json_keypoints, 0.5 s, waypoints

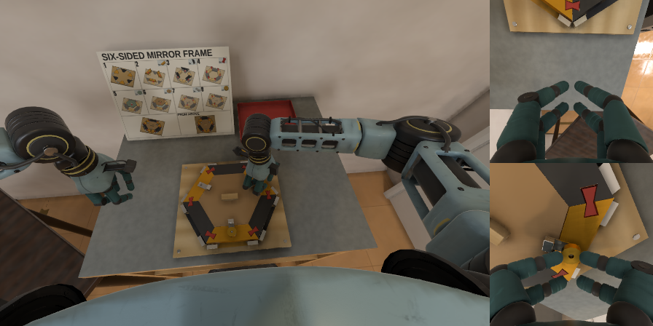R 381 -84 40, -10 -11 -99, 77 -64 0, 18, tips 18 -17 108, 19 17 108, -19 14 107, -19 -14 106. L 340 290 140, 0 0 -100, -100 -1 0, 7, tips 19 12 131, 19 -11 131, -19 -12 131, -19 11 131. Base. Head -5 58. Camera 121 -4 587, 53 -5 -85, -9 -100 0
{"right": {"points": [393.1, -70.3, 158.4, 366.8, -71.9, 39.7, 396.1, -96.4, 39.7], "thumb": [18.4, -17.2, 107.9], "index": [18.6, 17.2, 107.7], "middle": [-18.6, 14.2, 106.9], "ring": [-18.6, -13.8, 106.5]}, "left": {"points": [340.1, 290.9, 260.4, 326.9, 290.3, 140.4, 353.8, 290.7, 140.4], "thumb": [18.6, 11.9, 131.3], "index": [18.6, -11.2, 130.8], "middle": [-18.6, -11.6, 130.8], "ring": [-18.6, 11.2, 130.9]}, "base": [0.0, 0.0, 0.000], "head": [-0.088, 1.012]}

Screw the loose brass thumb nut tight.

{"right": {"points": [392.6, -70.4, 157.7, 368.6, -55.8, 39.3, 379.8, -94.8, 39.1], "thumb": [18.4, -19.5, 108.0], "index": [18.6, 19.3, 107.8], "middle": [-18.6, 16.2, 106.9], "ring": [-18.6, -15.8, 106.4]}, "left": {"points": [340.2, 290.7, 260.2, 326.8, 290.2, 140.2, 354.1, 290.5, 140.2], "index": [18.6, -11.6, 130.9], "middle": [-18.6, -11.9, 131.0], "ring": [-18.6, 11.6, 131.1]}, "base": [0.0, 0.1, 0.000]}
